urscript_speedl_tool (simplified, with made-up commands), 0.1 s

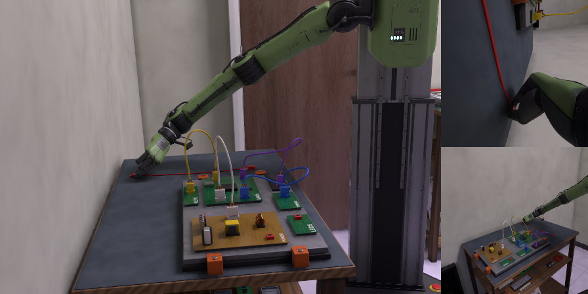R -287 476 1440, -77 64 -4, 6 1 -100, 1, tips 15 36 124, 16 58 125, 6 45 63, -10 42 56. Base. Camera 1271, -1 27 96, 100 5 0

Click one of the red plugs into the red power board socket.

speedl(in_tool([-0.067, -0.002, -0.053, 0.00, 0.00, 0.00]), a=5)
rq_move(255)
set_thumb([0.000, 0.000, 0.000])
set_index([0.000, 0.000, 0.000])
set_middle([0.000, 0.000, 0.000])
set_ring([0.000, 0.000, 0.000])
set_base([0.000, 0.000, 0.00])
